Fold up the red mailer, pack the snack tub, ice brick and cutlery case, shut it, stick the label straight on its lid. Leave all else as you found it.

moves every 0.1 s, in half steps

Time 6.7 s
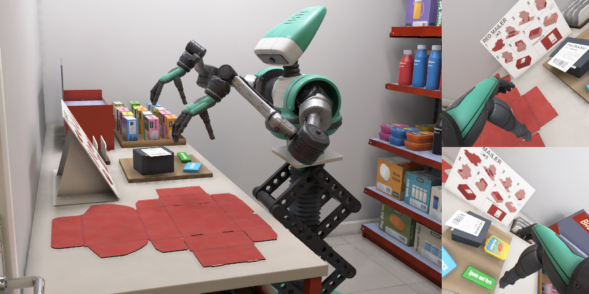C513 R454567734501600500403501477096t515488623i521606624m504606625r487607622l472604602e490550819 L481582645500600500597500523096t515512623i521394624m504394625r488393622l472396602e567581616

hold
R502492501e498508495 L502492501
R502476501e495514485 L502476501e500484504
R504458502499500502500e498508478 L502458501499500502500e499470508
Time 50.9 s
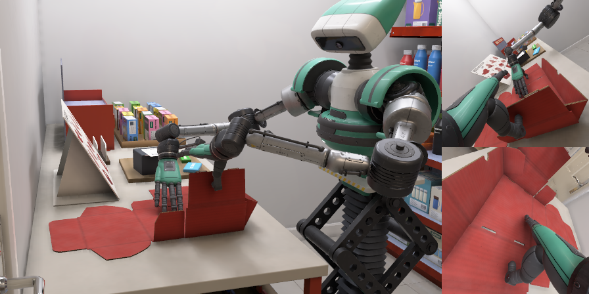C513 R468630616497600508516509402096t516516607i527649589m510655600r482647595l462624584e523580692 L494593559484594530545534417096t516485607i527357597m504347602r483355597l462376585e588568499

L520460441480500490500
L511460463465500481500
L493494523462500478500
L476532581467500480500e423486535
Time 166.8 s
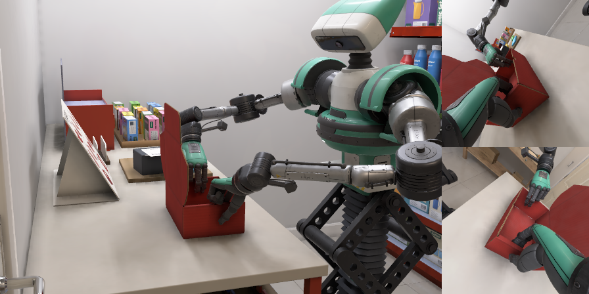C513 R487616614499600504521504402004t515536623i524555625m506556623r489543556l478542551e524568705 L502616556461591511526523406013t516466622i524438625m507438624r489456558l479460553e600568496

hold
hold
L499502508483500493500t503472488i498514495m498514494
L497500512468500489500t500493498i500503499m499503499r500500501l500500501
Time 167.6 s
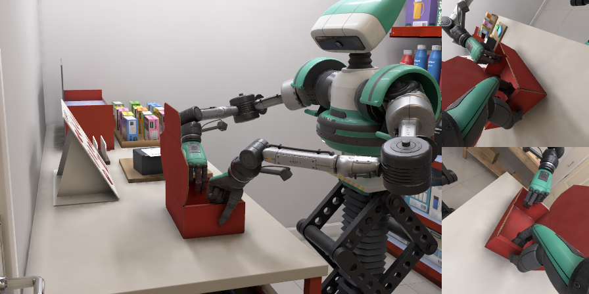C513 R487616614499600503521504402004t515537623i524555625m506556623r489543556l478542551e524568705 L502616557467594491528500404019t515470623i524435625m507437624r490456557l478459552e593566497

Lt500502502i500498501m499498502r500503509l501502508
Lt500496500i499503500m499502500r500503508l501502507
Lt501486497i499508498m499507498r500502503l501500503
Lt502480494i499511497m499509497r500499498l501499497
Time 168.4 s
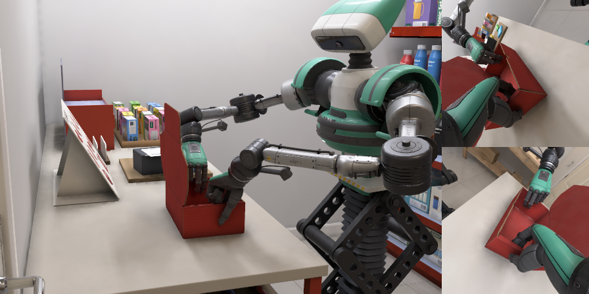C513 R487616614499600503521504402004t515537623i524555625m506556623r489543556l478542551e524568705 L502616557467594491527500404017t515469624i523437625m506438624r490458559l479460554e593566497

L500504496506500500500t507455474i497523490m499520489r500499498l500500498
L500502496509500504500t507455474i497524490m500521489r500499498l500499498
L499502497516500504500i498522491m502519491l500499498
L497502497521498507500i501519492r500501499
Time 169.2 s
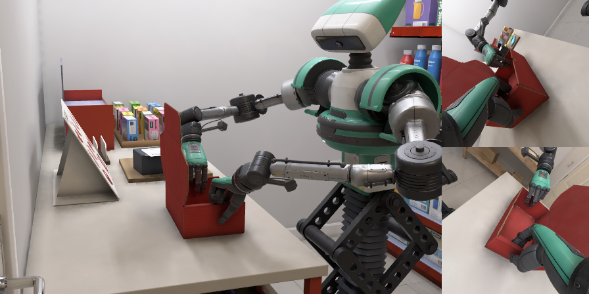C513 R487616614499600503521504402004t515537623i524555625m506556623r489543556l478542551e524568705 L502616557461592511526522406008t515467623i520444623m500444623r489455558l478458551e600568496

hold
hold
hold
L494504500500500478500t504458476i500513494r500501499
L489500500496504457500t502464482i501509496m505510494
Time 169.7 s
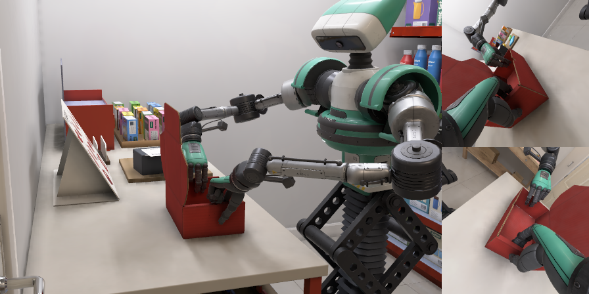C513 R487615614498600503521504402004t515537623i524555625m506556623r489543556l478542551e524568705 L502615557470595509527517405008t513467623i521444623m501444623r490456556l478458551e598568496

L485496500492504445500t502470486i501506497m505508495r500501499
L487496501492504447500t501473488i501504498m504505497e417486529
L493500501495502464500t500476490i500503499m501503499
L497506501t500478491i500503499m500501499
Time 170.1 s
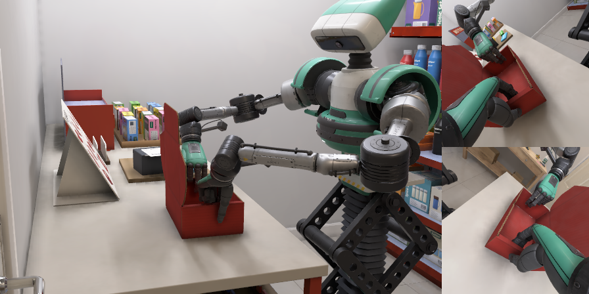C513 R487616614499600503521504402004t515537623i524555625m506556623r489543556l478542551e524568705 L501615556497600504527504404009t512467623i523443624m507443623r490456555l478458551e584566501

L499508502t500479492i500503499m500501500
Lt501479492i500502499
Lt501480492
hold
L497510501t501485495i500501500m500501500
L497516501t500495499r500500501
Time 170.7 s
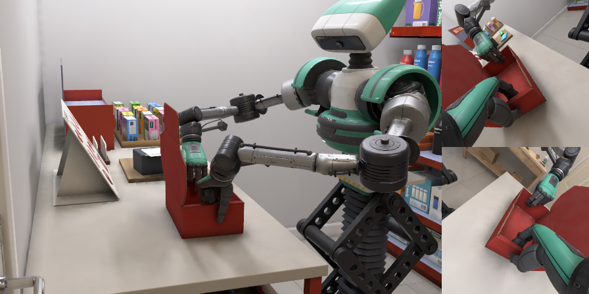C513 R487616614499600503521504402004t515537623i524555625m506556623r489543556l478542551e524568705 L501615556497600504527504404010t512467623i523442624m507442624r490456555l478458551e583566501

Rt503528487 L497522501t500501500i500499500m500499500r500500501
L497526501t500501500m500498500r500500501
L498528499t500501499i500497500m500497500r500500501
L501528498i500498500
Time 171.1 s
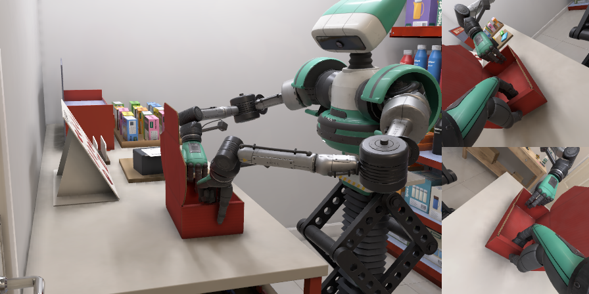C513 R487615614498600503521503402004t515537623i524555625m506556623r489543556l478542551e524568705 L501615557496600504527505404017t513472624i523441624m507440624r490457553l478458551e583566501

Li500499500r500500501
Li500501500
L502526494t499497500
Lr499499502
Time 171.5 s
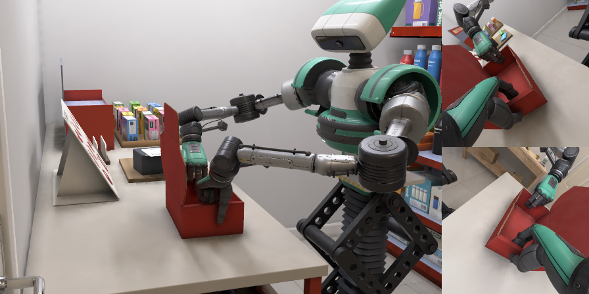C513 R487616614499600503521503402004t515537623i524555625m506556623r489543556l478542551e524568705 L501615558497600504527504404018t512473624i523441624m507439624r490457552l478458551e583566501

Lt500495499r499499503
hold
L501528492t500494499r500499503
L500530494t500494499r500499504
L501532492
L503534493t500494498
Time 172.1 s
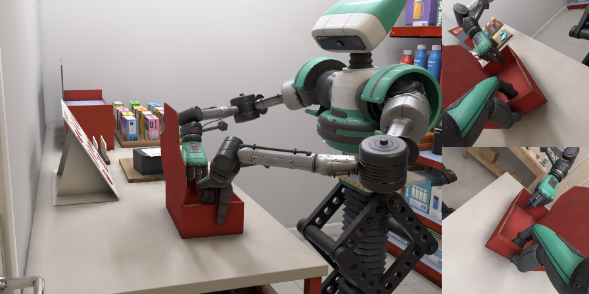C513 R487615614498600503521503402004t515537623i524555625m506556623r489543556l478542551e524568705 L501615557496600504527505404017t512472624i523441624m507439624r490457553l477458551e583566501

Lt500493498
Lr499499505
Lt500492498
Lr499498505
Lt500491497
Lt500490497r500498506
L502532494
L502520494t501490497
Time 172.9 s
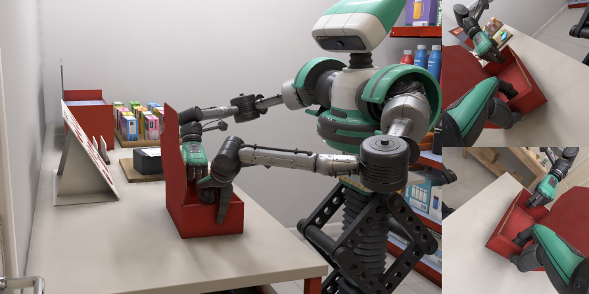C513 R487615614498600503521503402004t515537623i524555625m506556623r489543556l478542551e524568705 L501615557495600503527505404016t512471623i523441624m507439624r490457554l477458551e583566501

L502510494502500494500t501490497r499498506
L502506496497502514500t501490497
L500508500488502534500
L503512503480502539500r500499503
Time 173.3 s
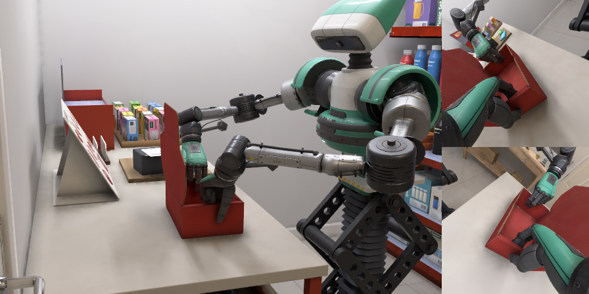C513 R487616614499600504521504402004t515537623i524555625m506556623r489543556l478542551e524568705 L501615556484599499526503403012t514467622i523441624m507439624r489455558l478458551e587566499

L504512506477500534500t499494498
L502510505483500519500
Lt500495499r500501500
Lt500495499r500501499
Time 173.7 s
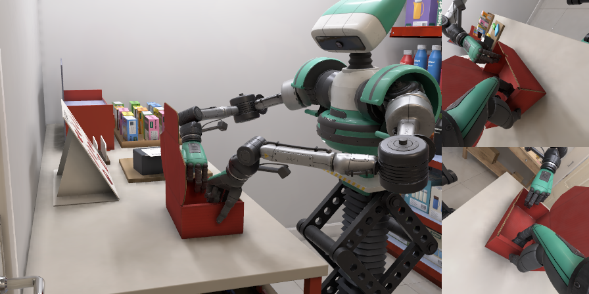C513 R487616614499600504521504402004t515537623i524555625m506556623r489543556l478542551e524568705 L501616556468594487526496404012t512467622i523440624m507439624r489454560l478458551e591565497

Lt500495499r500501498
Lt503501501i501496501m500500501r501505508l501503509
L498504499504500502500t503504502m500503501r501505508
L499504497506500502500t502505502
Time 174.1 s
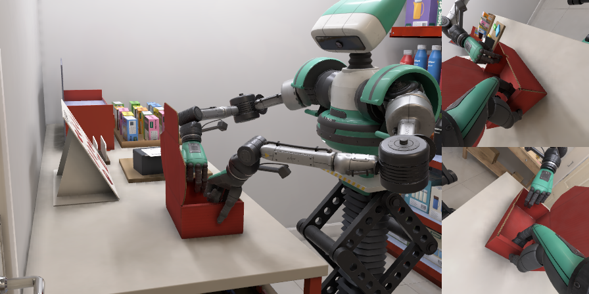C513 R487616614499600503521504402004t515537623i524555625m506556623r489543556l478542551e524568705 L501615556467594489526497404016t515470623i524437625m507441625r490460563l478461559e592565497

L498508495506500500500i500498500m500504500r500501504
L498510495509500499500i500499501m500505500r500500503
L499510493516500502500t501492499i499502500m499503499r500500502l501500500
L499510491522500505500t503473490i498512496m499511493r500499500l501500498
